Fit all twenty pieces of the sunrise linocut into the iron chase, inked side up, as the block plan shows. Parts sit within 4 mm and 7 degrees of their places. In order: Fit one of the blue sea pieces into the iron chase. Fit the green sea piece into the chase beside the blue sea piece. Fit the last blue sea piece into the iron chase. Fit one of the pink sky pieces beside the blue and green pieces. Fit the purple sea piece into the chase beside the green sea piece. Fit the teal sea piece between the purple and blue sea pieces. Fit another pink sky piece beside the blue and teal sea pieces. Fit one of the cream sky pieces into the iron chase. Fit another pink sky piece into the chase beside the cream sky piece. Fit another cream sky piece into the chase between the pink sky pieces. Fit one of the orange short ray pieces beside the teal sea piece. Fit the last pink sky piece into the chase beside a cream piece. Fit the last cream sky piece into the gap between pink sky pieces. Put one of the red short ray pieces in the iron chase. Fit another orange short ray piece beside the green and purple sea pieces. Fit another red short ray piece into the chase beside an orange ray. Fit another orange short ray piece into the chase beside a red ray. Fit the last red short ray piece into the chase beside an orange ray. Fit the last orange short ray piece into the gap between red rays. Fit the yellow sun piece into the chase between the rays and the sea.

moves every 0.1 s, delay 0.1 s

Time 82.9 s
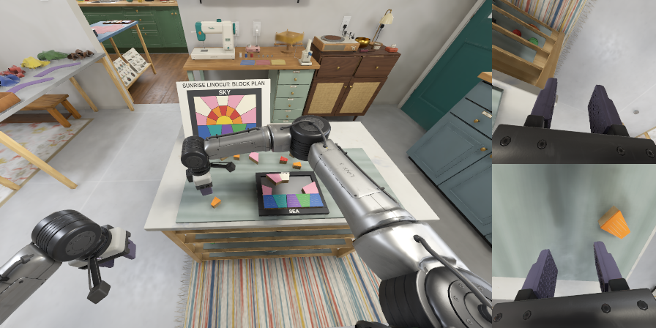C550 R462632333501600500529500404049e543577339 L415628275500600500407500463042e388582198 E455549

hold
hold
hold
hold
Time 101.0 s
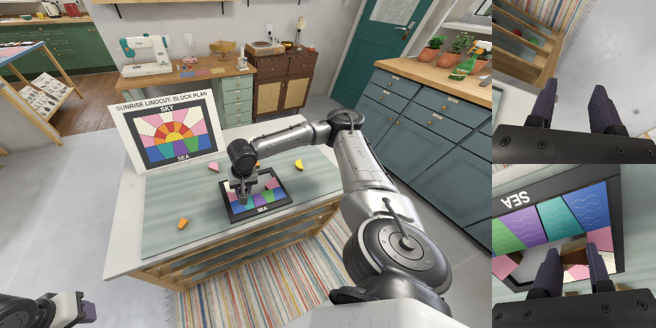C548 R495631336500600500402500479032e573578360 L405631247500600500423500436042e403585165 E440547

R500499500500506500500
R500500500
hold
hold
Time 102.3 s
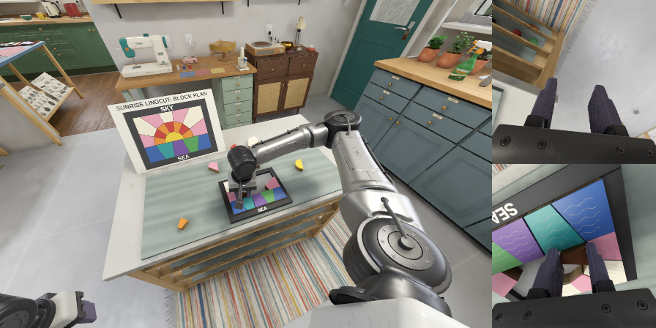C548 R495638336500600500401500487032e572579360 L405631247500600500423500436042e403585165 E440547

R498502498
hold
hold
hold
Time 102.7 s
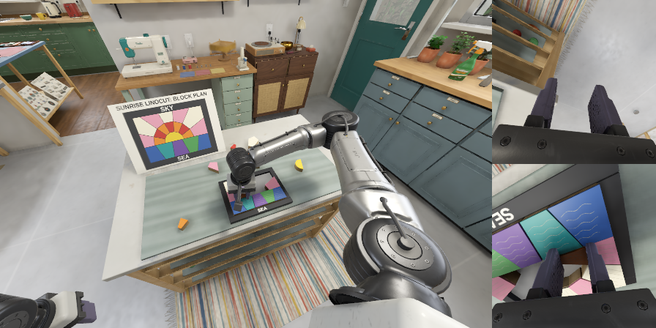C548 R495638335500600500401500487032e571580360 L405631247500600500423500436042e403585165 E440547

R500500500500500500514
R500500500500500500505
hold
hold
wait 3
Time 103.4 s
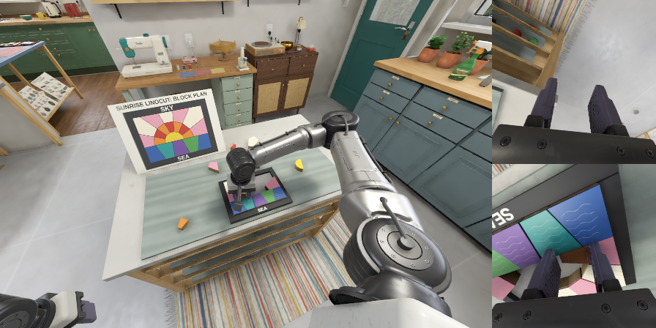C548 R495638335500600500401500487037e571580360 L405631247500600500423500436042e403585165 E440547

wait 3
R500495500
R499491501
R496488504500499500500
R492487509500498500521
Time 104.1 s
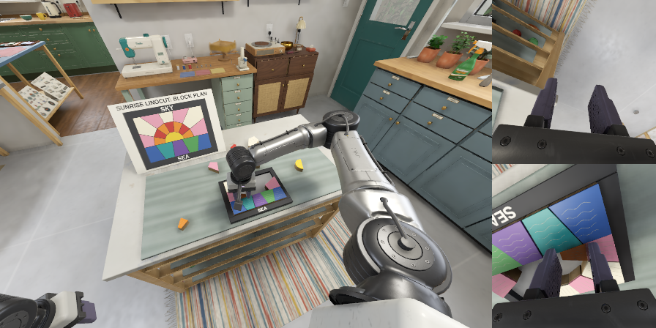C548 R495637335500600501401500487037e572579360 L405631247500600500423500436042e403585165 E440547

R486489517
R481492523499498500500
R476495528e482495503
R472498532500498500500e478497503
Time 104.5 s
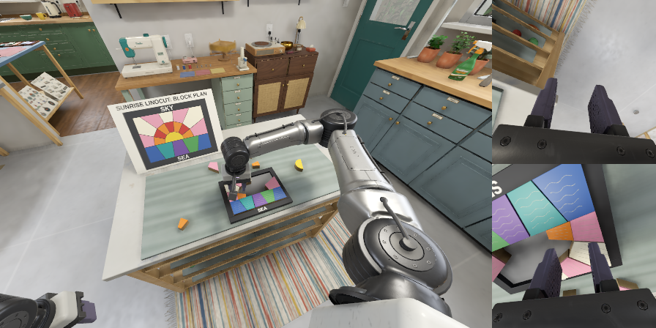C548 R489632342500600500401500485037e568579361 L405631247500600500423500436042e403585165 E440547

R471500535501498500500e476499503
R471501534501498500500
R471500534501498501500
R471501534500498501500
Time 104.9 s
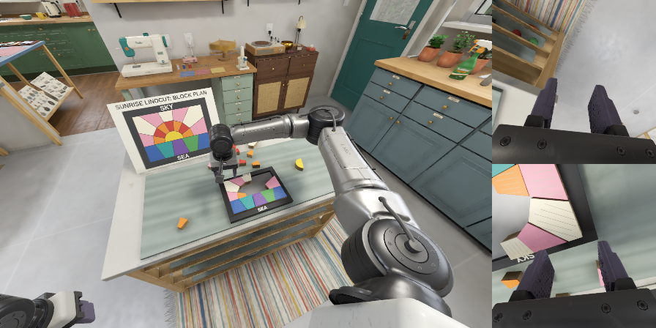C547 R478630355500600500402500482058e559576360 L405629247500600500423500436042e403583165 E440547

R474503531500498500500
R477503527500498500500
R482504521501498500500
R487504516501498500500
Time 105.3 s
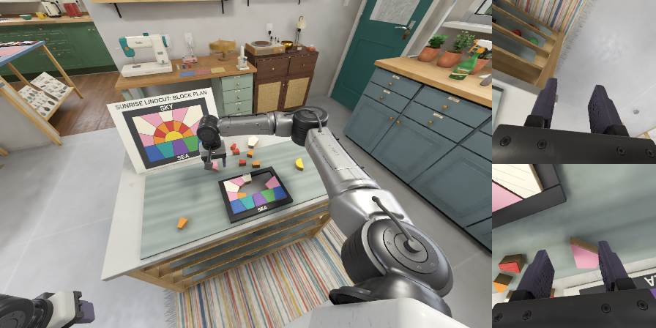C547 R466630368500600499402500479058e547576360 L405629247500600500423500436042e403583165 E440547

R491504511
R494503507500499500500
hold
hold
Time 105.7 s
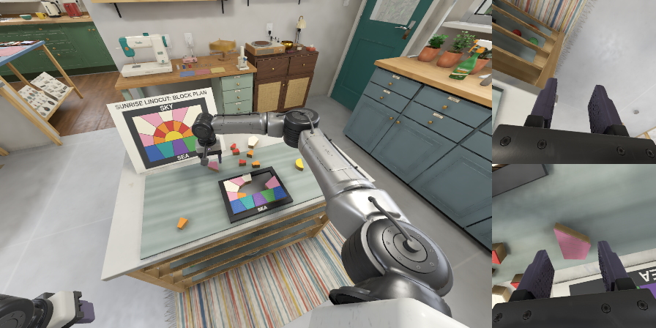C547 R462631374500600500403500477058e542577360 L405629247500600500423500436042e403583165 E440547

hold
R500500501
hold
R500501500
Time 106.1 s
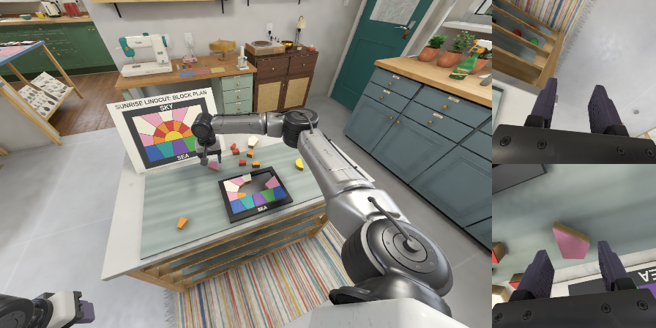C547 R462631374500600500403500477058e542578360 L405629247500600500423500436042e403583165 E440547

R500504499500499501500
R500508500
R500511500
R500512500
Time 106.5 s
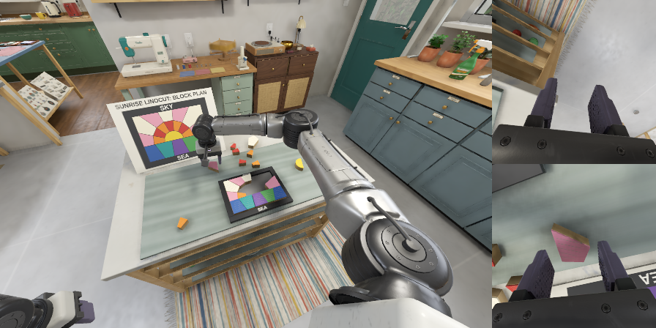C547 R462634374499600500403499476058e542578360 L405629247500600500423500436042e403583165 E440547

R500512500
R500510500
R500507500
R500504500
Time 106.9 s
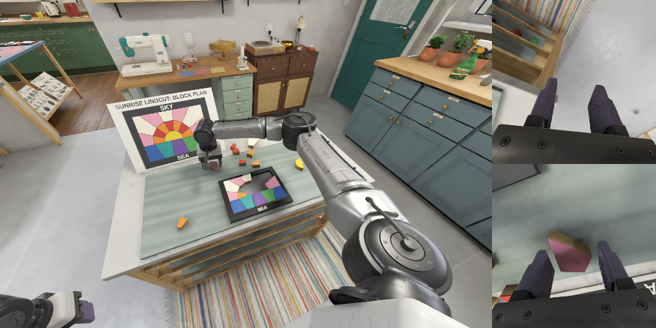C547 R462638374500600500403499476058e542580359 L405629247500600500423500436042e403583165 E440547

R500502500
hold
R500500500500500500480
hold
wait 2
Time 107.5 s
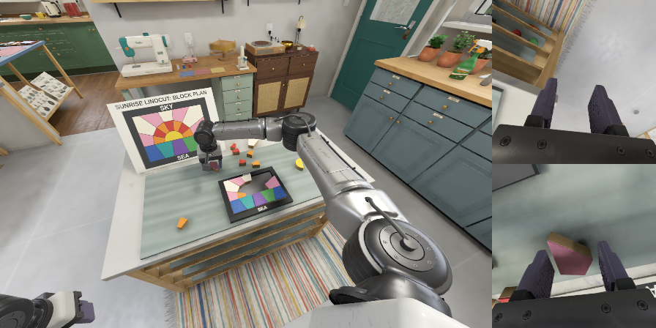C547 R462639374500600500403500476058e541581359 L405629247500600500423500436042e403583165 E440547

hold
hold
hold
hold
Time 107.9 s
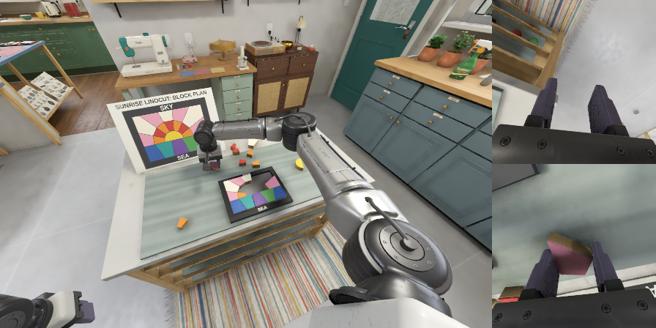C547 R462639374500600500403499476043e541581359 L405629247500600500423500436042e403583165 E440547

R500499500500500500494
R500496500
R500492500
R500488500
R500486500
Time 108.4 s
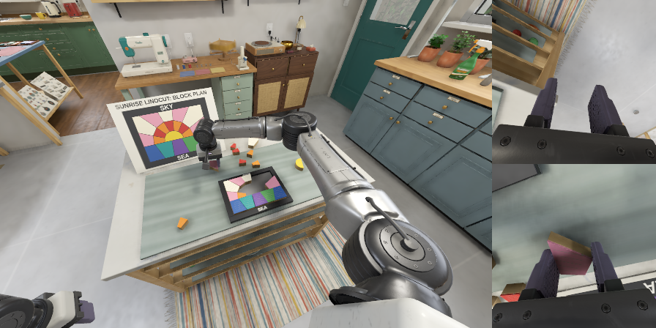C547 R462637374499600500403499476043e542580359 L405629247500600500423500436042e403583165 E440547

R500488500
R500491500
hold
hold
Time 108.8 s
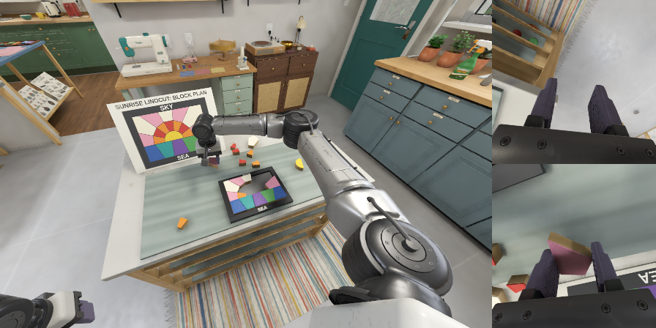C547 R462632374499600500403499476043e542579360 L405629247500600500423500436042e403583165 E440547

hold
R506493498500495500500
R513486496500489500500
R521485493500485500500
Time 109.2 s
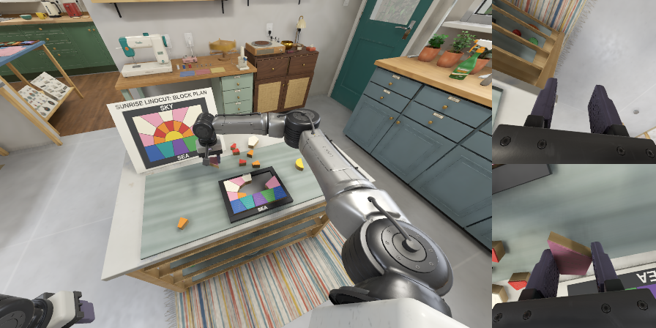C547 R463630373499600500404499471043e543578360 L405629247500600500423500436042e403583165 E440547

R528489490500483499500
R536493488500481499500
R541497486500480500500e541494500
R544500485500481500500
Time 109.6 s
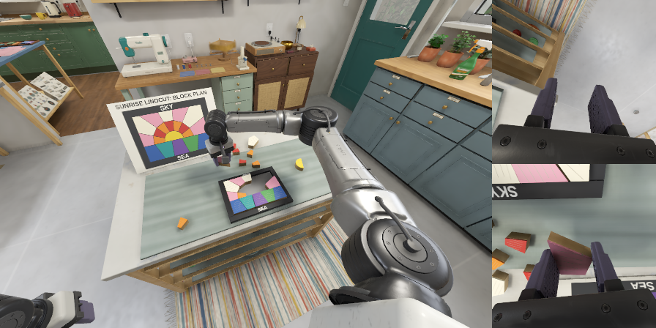C547 R476626369500600500415500448043e555576361 L405629247500600500423500436042e403583165 E440547

R544500485500481500500
R543502485499481499500
R543504485499481499500
R540504486500481499500
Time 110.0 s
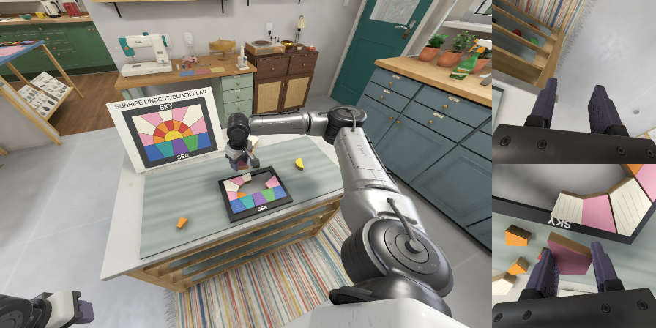C547 R495626362500600500433500426043e574574359 L405628247500600500423500436042e403583165 E440547

R534503488500481500500
R527504491500481500500
R520504494500481500500
R513504496500481499500
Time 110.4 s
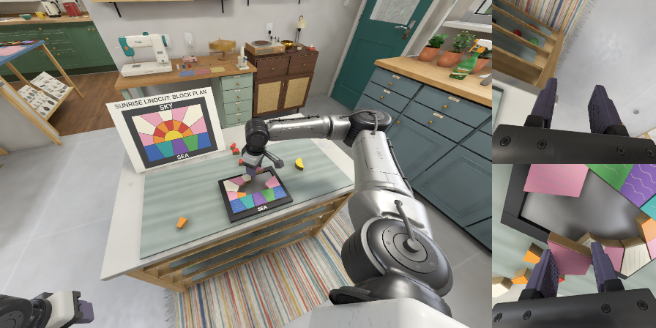C547 R508628358500600501457500410043e589574354 L405628247500600500423500436042e403583165 E440547

R508503497500481499500
R504502498500480500500
R501500500499479500500
R500500500500476500500
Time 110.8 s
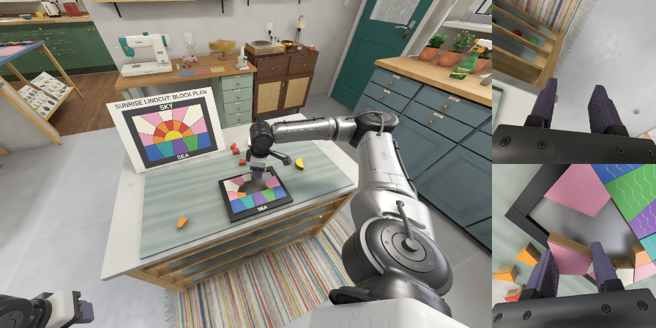C547 R512629357500600500485500401043e593574352 L405628247500600500423500436042e403583165 E440547

R500500500500473500500
R500500500500475500500
R500500500500479500500
R500500500500484500500
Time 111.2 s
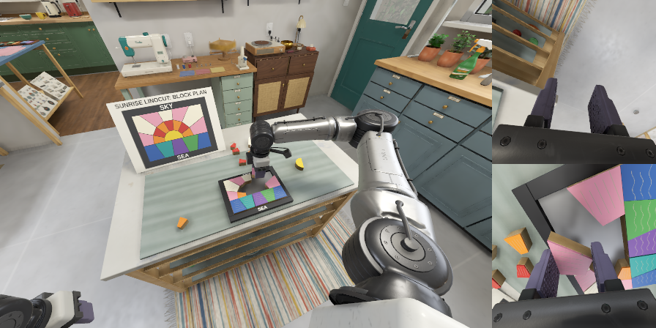C547 R512629357500600500521500402043e593574352 L405628247500600500423500436042e403583165 E440547

R500500500500490500500
R500500500500495500500
hold
hold
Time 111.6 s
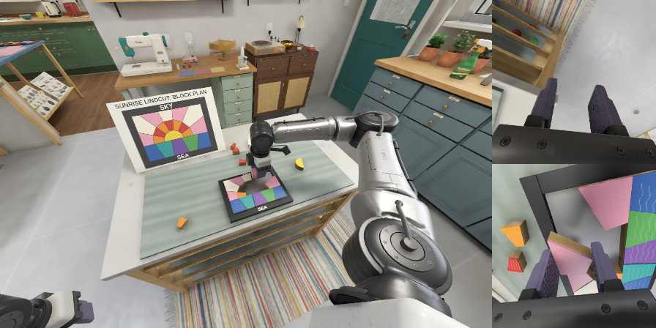C547 R512629357500600500534500406043e593574352 L405628247500600500423500436042e403583165 E440547

R500503500
R500506500
R500508500
R500509500
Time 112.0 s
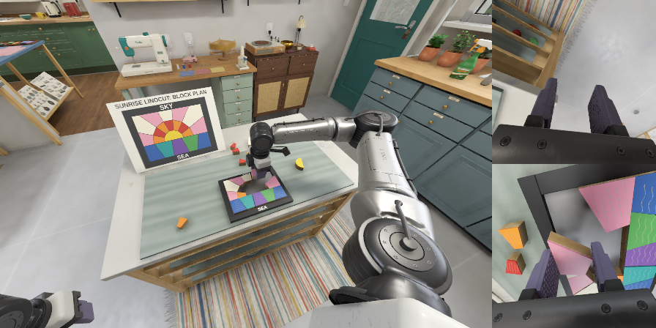C547 R512630357500600500534500406043e593574352 L405628247500600500423500436042e403583165 E440547

R500511500
R500512500
R499511501
R498508501
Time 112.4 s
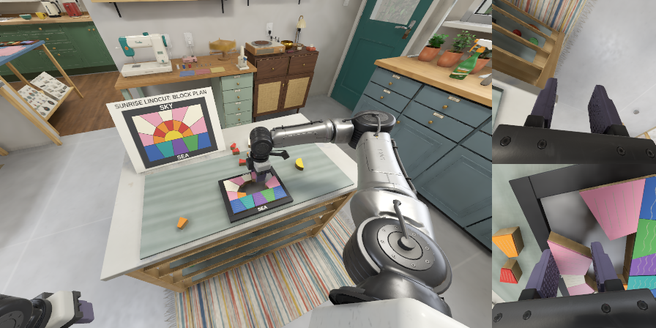C547 R512635357500600500534500406043e592575353 L405628247500600500423500436042e403583165 E440547

R498504501
R498502501
R499501501
hold
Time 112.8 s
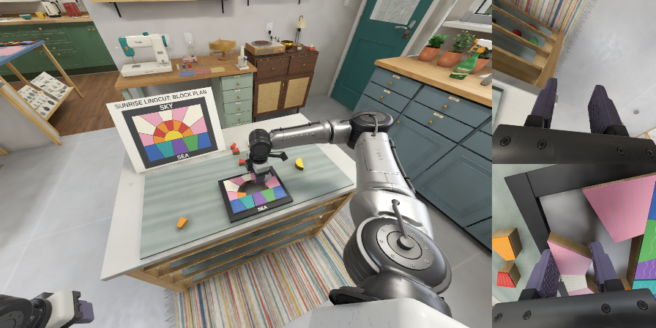C547 R511637357500600500534500406043e591575353 L405628247500600500423500436042e403583165 E440547

hold
R500500501501500500514
R500500501501500500506
hold
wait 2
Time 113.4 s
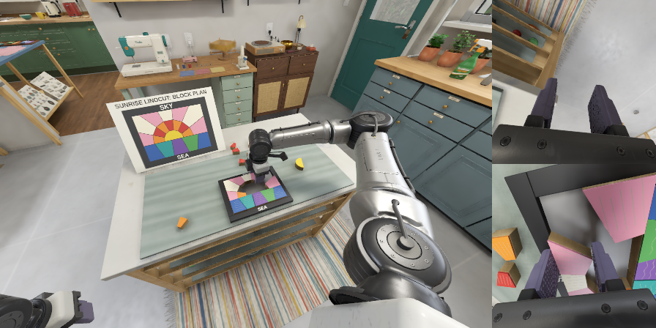C547 R511637357500600500534500406048e591575353 L405628247500600500423500436042e403583165 E440547

hold
hold
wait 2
R500494500
R500488501
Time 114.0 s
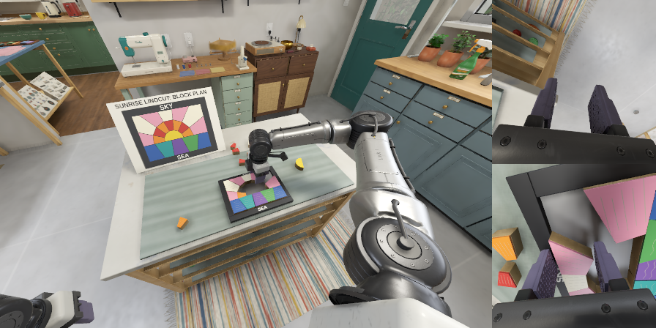C547 R511637357500600501534500406049e591575353 L405628247500600500423500436042e403583165 E440547

R500485506500497500500
R499486514500494500517
R499489523500491500500
R499492531500489500500
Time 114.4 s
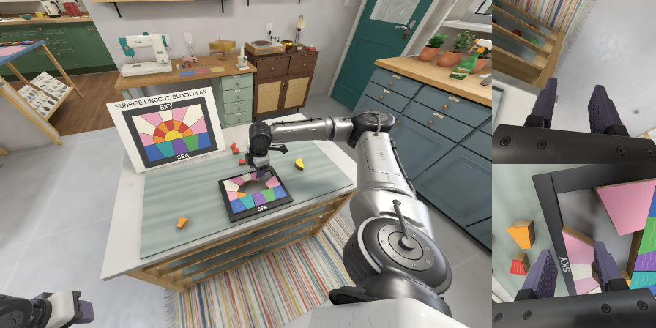C547 R511631361500600501540501408049e591575353 L405628247500600500423500436042e403583165 E440547

R499495540500488500500e492498504
R499498546500488500500e488498506
R499500549500488500500e486499506
R499500548500488500500e484501506
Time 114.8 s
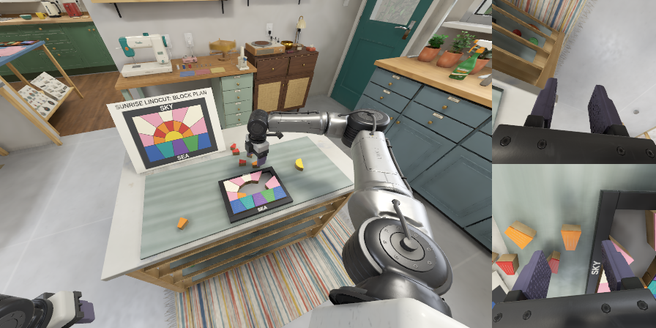C547 R510630379500600500555500417066e588575354 L405629247500600500423500436042e403583165 E440547

R499500548501488500500e481501507
R498500549501488500500e478500507
R498502550501488500500
R498503548501488500500
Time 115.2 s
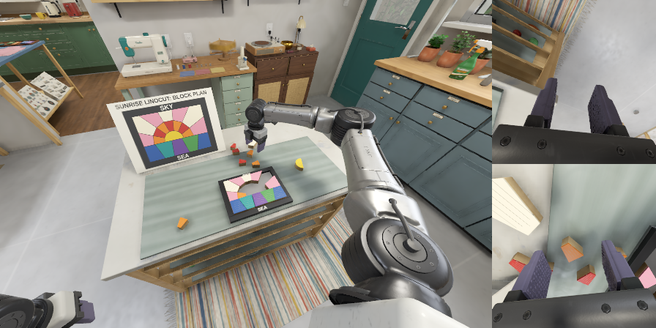C547 R509630400500600499569500428066e580575357 L405629247500600500423500436042e403583165 E440547

R499504544501488500500
R499504539501488500500
R499505531501488500500
R499505523501489500500
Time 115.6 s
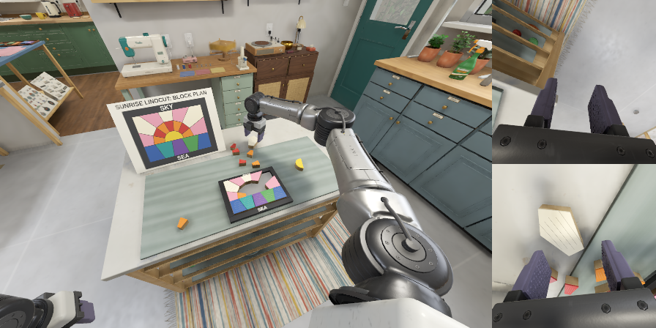C547 R509631417500600500581500441066e568576360 L405629247500600500423500436042e403583165 E440547

R500505515501491500500
R500504509501493500500
R500502505501496499500
hold
